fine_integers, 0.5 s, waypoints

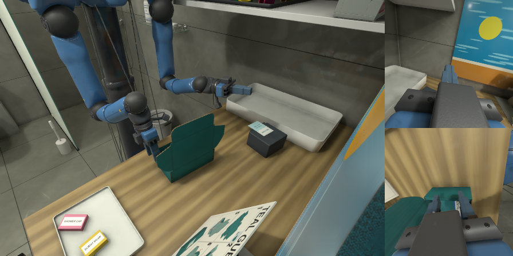R 485 -127 102, 22 5 -97, -98 1 -22, 45. L 597 269 292, 94 30 13, 30 -95 0, 0. Base. Camera 1010 -358 668, -61 50 -62, 63 77 0
48526,-12705,10152,-20772,20872,-1846,4498,59654,26885,29221,-19032,-2959,-21796,0,0,0,0

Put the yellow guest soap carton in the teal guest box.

55510,-29506,8676,-23278,20933,-2697,5952,59704,26923,29183,-19061,-2957,-21761,419,-5,8,5
